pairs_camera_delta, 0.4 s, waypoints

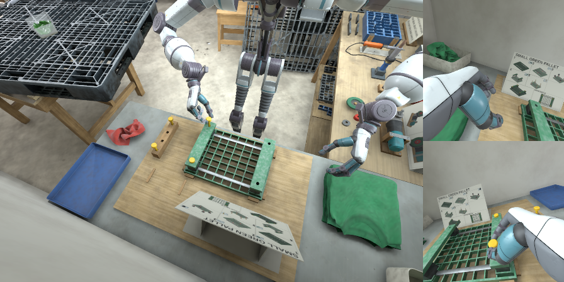R -19 -118 992, 62 72 31, -60 69 -40, 10, tips 22 38 153, 23 81 154, 9 55 78. L 469 81 790, -67 45 59, -10 -85 52, 60, tips 21 -18 153, 30 -98 155, 6 -99 155. Base. Camera 1726, -5 -53 -85

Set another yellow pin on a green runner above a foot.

R: position x=+0 y=+2 z=+3 rotation rx=+0.0 ry=+0.0 rz=+0.1 grip=-10 thumb thumb_x=+2 thumb_y=+10 thumb_z=-2 index index_x=+2 index_y=-12 index_z=-3 middle middle_x=+0 middle_y=+1 middle_z=+0 | L: position x=+0 y=+0 z=+0 grip=+1 thumb thumb_x=+0 thumb_y=+0 thumb_z=+0 index index_x=+0 index_y=+1 index_z=+0 middle middle_x=+0 middle_y=+0 middle_z=+0 | base forward=+0 left=+0 turn_left=+0.0
